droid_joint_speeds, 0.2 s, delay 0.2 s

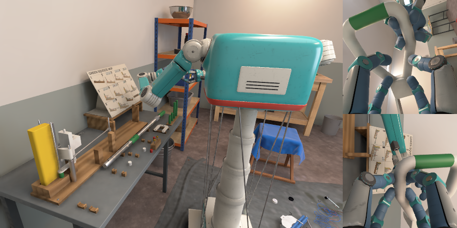R joints 69 -8 -73 61 147 -23 -40, 336 328 337, -22 97 -12, 69 24 68, 22, tips 0 -17 122, 18 0 122, 0 18 122, -17 0 122. L joints 1 38 21 88 139 -93 -52, 373 382 357, 21 -95 22, -39 -28 -88, 38, tips 0 26 123, 26 0 123, 0 -25 123, -25 0 123. Torso joints 562. Base. Camera -920 296 584, 93 7 -37, 9 -99 4

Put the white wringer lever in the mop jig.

[0.00, 0.00, 0.00, 0.00, 0.00, 0.00, 0.00, 0.94, 0.000, 0.000, 0.000, 0.000, 0.000, 0.000, 0.000, 0.000, 0.000, 0.000, 0.000, 0.000, -0.19, 0.64, 0.15, 0.48, -0.11, 0.19, 0.64, 0.70, 0.000, 0.000, 0.000, 0.000, 0.000, 0.000, 0.000, 0.000, 0.000, 0.000, 0.000, 0.000, 0.002, 0.000, 0.000, 0.00]
